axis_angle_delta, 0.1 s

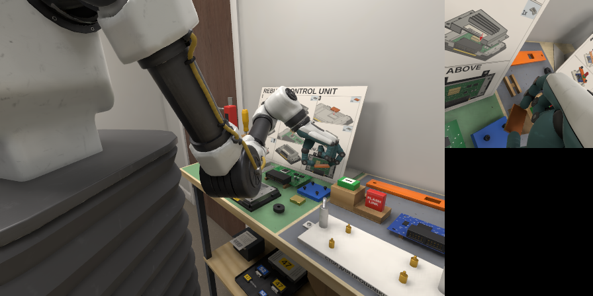R 430 -407 75, -11 -5 -99, 4 -100 4, 22, tips 17 21 107, 17 71 108, 6 45 63, -11 43 56, -22 42 51. Base. Camera -202 -374 356, 87 38 -32, 37 -93 -9

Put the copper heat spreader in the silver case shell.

position: 0.0 -0.1 0.0; gripper: 0.7; thumb: 0.0 1.0 -0.3; index: 0.2 -1.1 -0.4; middle: 0.0 0.0 0.0; ring: 0.0 0.0 0.0; little: 0.0 0.0 0.0
base: -0.1 1.9 -0.8
